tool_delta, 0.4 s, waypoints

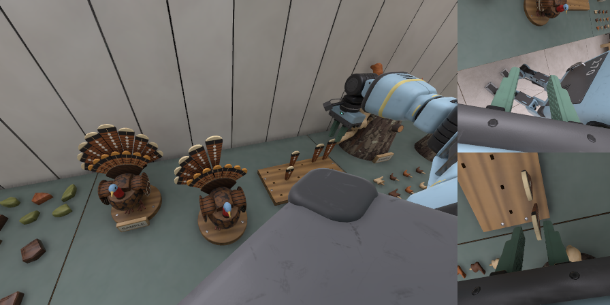R 432 422 575, -2 100 -1, -26 1 97, 26. L -356 172 -60, 54 71 45, 84 -48 -24, 37. Base. Head -40 42. Camera 582, 0 66 75, 100 0 0

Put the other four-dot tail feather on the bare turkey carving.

R495502523499498499500 L500500500 B500500500
